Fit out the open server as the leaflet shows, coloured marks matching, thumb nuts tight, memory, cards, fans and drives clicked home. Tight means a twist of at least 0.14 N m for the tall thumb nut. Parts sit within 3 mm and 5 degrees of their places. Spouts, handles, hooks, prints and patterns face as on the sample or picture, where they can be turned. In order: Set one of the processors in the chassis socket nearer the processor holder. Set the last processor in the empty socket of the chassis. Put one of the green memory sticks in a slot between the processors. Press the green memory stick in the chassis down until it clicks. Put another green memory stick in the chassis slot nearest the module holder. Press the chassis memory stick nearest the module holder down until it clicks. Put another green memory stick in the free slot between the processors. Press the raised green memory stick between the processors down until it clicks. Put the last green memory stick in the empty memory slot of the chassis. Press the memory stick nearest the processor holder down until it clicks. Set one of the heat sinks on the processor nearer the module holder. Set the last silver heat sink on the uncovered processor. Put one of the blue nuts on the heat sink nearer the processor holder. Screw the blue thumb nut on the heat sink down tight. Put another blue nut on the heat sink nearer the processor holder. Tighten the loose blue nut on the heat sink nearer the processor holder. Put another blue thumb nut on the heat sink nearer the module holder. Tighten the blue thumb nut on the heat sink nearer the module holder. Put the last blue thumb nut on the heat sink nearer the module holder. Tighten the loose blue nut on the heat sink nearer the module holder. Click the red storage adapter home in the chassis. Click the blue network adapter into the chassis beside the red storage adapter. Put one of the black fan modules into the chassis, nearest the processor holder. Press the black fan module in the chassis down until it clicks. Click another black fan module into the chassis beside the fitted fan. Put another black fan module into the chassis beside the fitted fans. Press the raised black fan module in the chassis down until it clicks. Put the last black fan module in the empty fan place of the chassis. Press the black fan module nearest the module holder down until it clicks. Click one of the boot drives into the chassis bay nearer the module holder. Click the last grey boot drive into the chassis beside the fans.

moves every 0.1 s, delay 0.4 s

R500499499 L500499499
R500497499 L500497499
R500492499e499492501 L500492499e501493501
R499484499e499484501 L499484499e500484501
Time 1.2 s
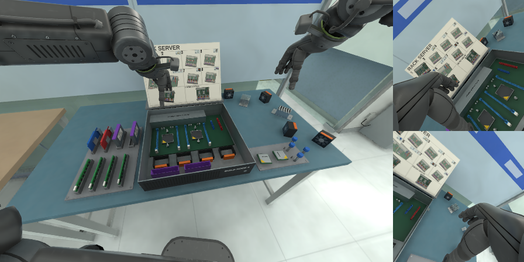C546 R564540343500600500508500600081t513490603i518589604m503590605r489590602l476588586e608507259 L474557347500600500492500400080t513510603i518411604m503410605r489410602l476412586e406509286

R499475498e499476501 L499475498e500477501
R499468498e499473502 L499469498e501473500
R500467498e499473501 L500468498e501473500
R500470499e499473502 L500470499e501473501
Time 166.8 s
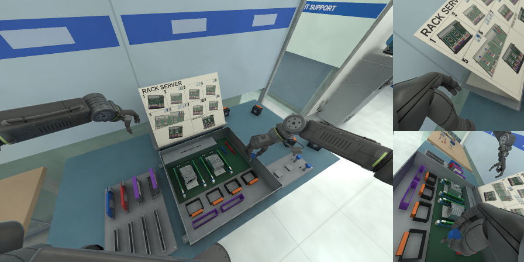C546 R560622331500600499400500501014t513526604i521552606m505553605r492535547l482535543e619564268 L428604358500600500493500400057t513496605i520425605m506426605r492466556l482467550e382545275

R468521494500483500500e470513521
R485516496e484508510
hold
hold
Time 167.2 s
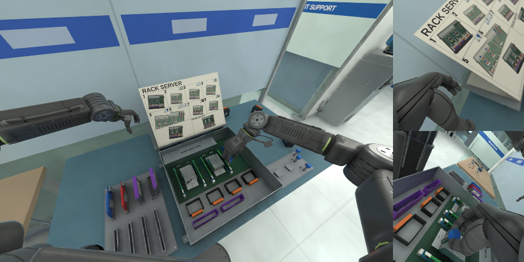C546 R536625328500600499410500457014t513526604i521552606m505553605r492535547l482535543e605567285 L428604358500600500493500400057t513496605i520425605m506426605r492466556l482467550e382545275

R501500499i498493498r499501499
hold
hold
hold
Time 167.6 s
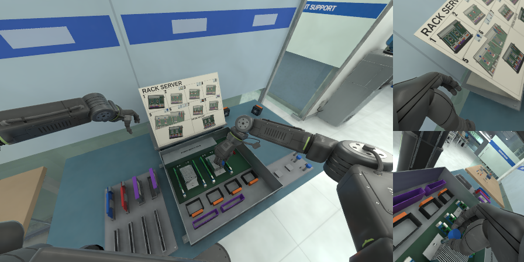C546 R530630327501600498415500448014t513526604i521552606m505553605r492535547l482535543e597571290 L428604358500600500493500400057t513496605i520425605m506426605r492466556l482467550e382545275

R502499499
hold
R502500499
hold
hold
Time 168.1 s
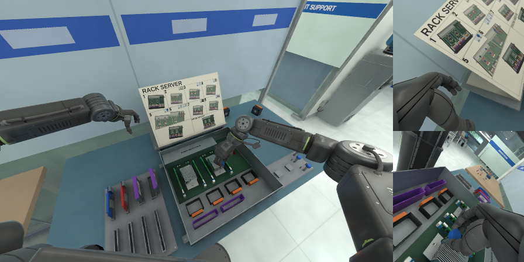C546 R530630327500600499414500448014t513526604i520552606m505552605r491536547l482535543e597571290 L428604358500600500493500400057t513496605i520425605m506426605r492466556l482467550e382545275

hold
R500500498499499501500
R500501497
R500506497
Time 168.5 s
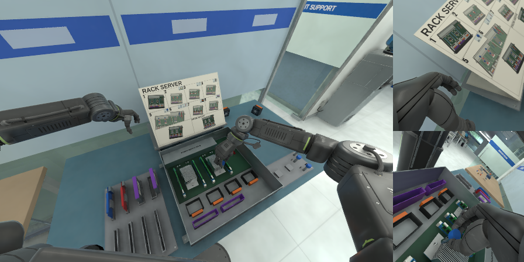C546 R530630327500600499414500448014t513526604i520552606m505552605r491536547l482535543e598571290 L428604358500600500493500400057t513496605i520425605m506426605r492466556l482467550e382545275

R500510498
R501513499
R501513499
R501511499
R501508499
